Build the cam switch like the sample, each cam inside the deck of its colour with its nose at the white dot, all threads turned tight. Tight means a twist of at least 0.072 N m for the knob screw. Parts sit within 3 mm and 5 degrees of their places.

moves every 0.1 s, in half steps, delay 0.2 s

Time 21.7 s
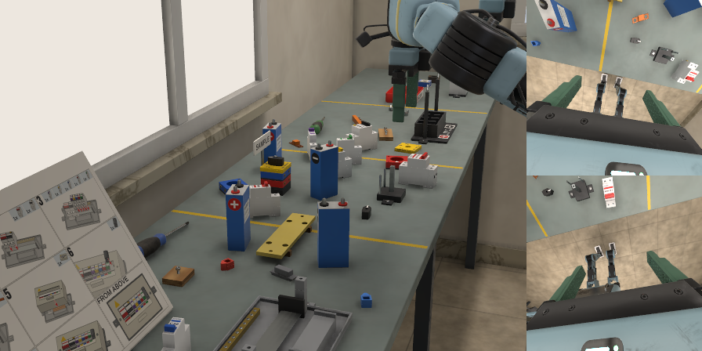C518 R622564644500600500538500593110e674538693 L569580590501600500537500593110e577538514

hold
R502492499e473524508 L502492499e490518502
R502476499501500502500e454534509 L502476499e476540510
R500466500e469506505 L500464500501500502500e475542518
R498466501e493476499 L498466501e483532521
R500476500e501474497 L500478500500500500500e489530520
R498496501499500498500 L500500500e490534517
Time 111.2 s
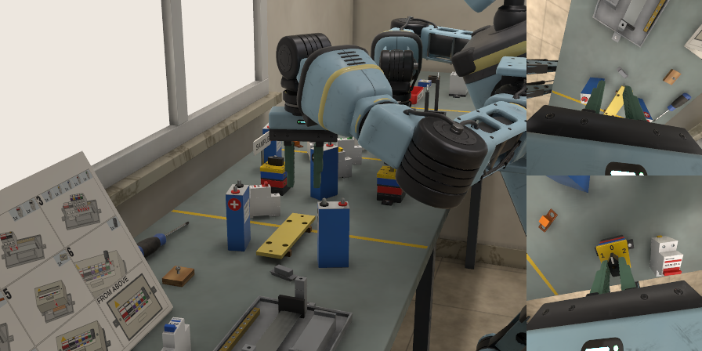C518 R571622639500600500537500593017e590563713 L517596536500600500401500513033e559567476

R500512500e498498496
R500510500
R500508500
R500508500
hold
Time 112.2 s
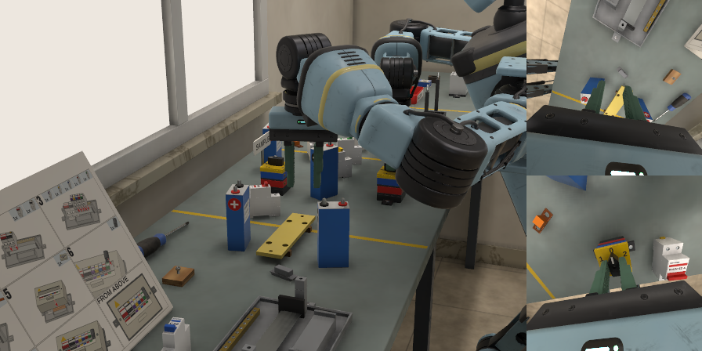C518 R571626639500600500537500593026e590565713 L517596536500600500401500513033e559567476

R500494500 L496502500500500500497
R501468508 L473512503
R505440522 L444522507
R512438554500502500500 L421530510500498500500
R521452585 L409536511
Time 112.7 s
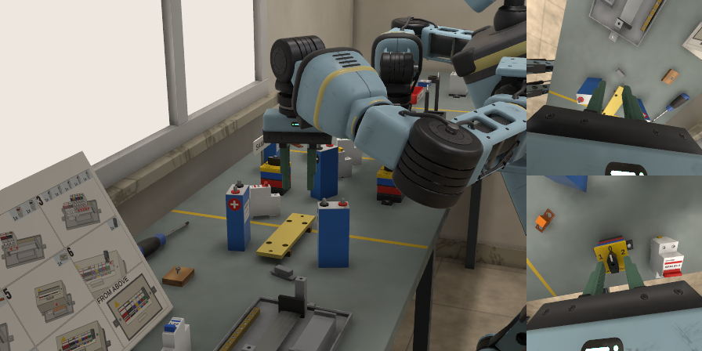C518 R571621640500600500537500593033e591563714 L513598536500600500401500513030e558567477

R525466603499502498500 L405538512498498501500
R527472608500504500500e601494572 L404538511498498501500
R527476608e606496563 L404538511
R527476608502502499500e610502557 L404538509
R524476607e607506546 L403538511501498502500
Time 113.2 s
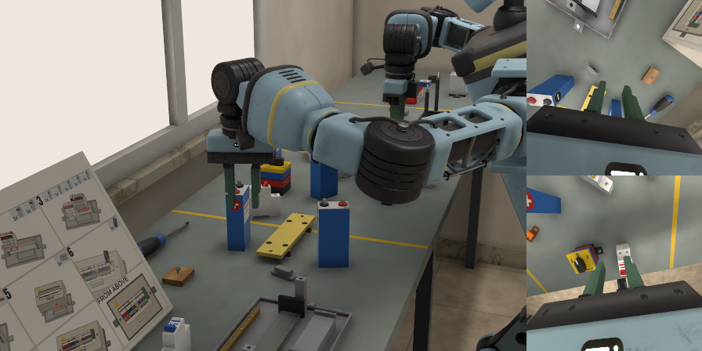C518 R577610664499600500540501592033e611559730 L488607540501600500401501511030e546570488

R525476609499504498500e606508535 L404540511
R525476609e605506527 L415552510499498503500
R527478608500504500500 L433568507
R526476606 L460574502
R526474606 L482570499
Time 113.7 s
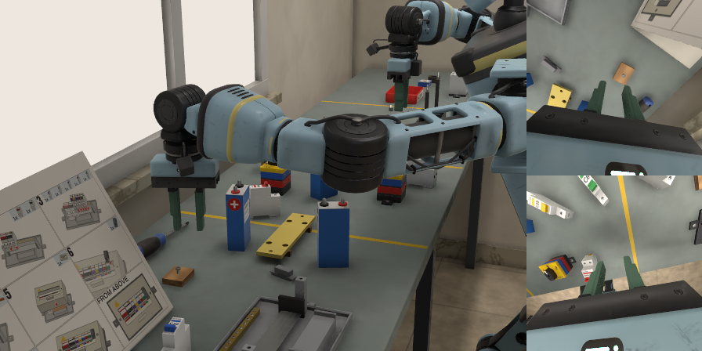C518 R584604694500600499542501591033e640560742 L464620543501600500400501509030e534573506

R524476607502502499500 L496556500
R524478605502504499500 L500538500
R518482583 L500518500
R514488557501502502500 L500506500500498500500
R506494528
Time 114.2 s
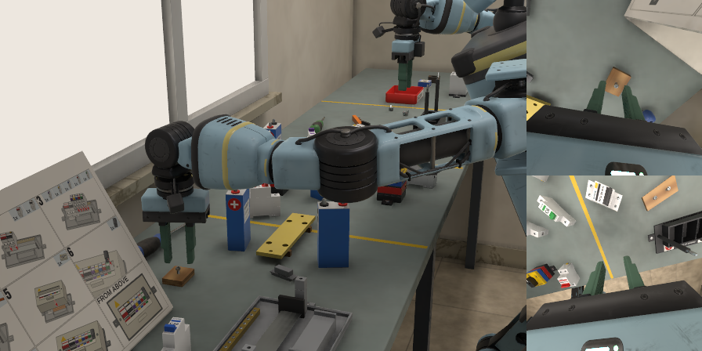C518 R591598720500600500544500590033e661564743 L461634543500600500400500509030e532579512

R502498510
hold
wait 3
L498502501
L496504502
L495508504
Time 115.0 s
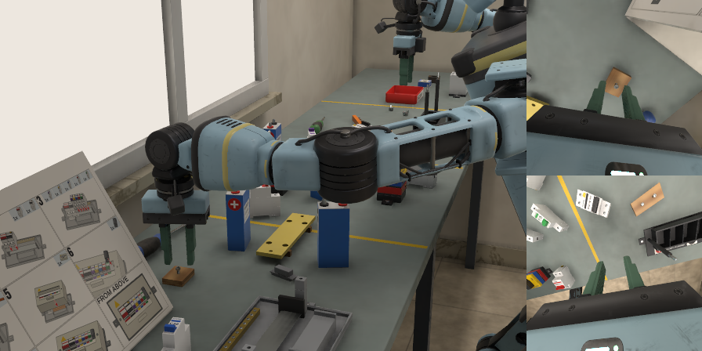C518 R593596728500600500545500589033e665564743 L461635543500600500400500508030e532579512

L494508502
L496510502
L498510501
L500510500
L500508500
